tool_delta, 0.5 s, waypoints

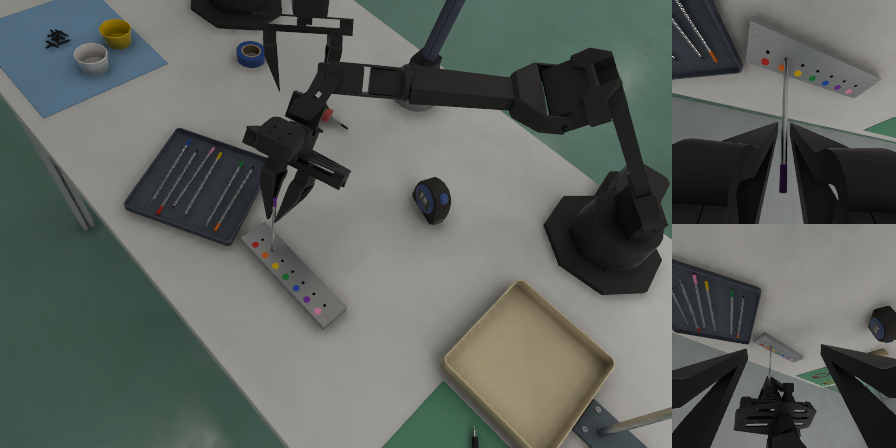R 18 544 603, 5 82 -58, 100 1 10, 66. L -9 589 384, -29 77 -57, 89 -1 -46, 11. Camera 713, 11 84 53, 99 -14 0

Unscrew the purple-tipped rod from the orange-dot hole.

R500500500500500500500 L492498486553499565502
